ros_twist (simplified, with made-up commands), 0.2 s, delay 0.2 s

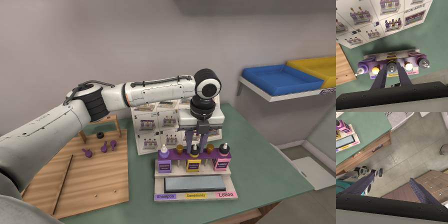R 297 -412 387, 0 0 -100, 0 -100 0, 128. L 487 95 153, 0 0 -100, 49 -87 0, 34. Base. Head 26 38. Camera 147 38 579, 71 34 -62, 44 -90 0

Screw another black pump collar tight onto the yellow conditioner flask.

right_twist: {linear: {x: 0.000, y: 0.000, z: 0.000}, angular: {x: 0.00, y: 0.00, z: 0.00}}
right_gripper: {position: 0.128}
left_twist: {linear: {x: 0.000, y: 0.000, z: 0.000}, angular: {x: 0.00, y: 0.00, z: -0.02}}
left_gripper: {position: 0.018}
cmd_vel: {linear: {x: 0.000, y: 0.000}, angular: {z: 0.00}}
head: {pan: 0.00, tilt: 0.00}
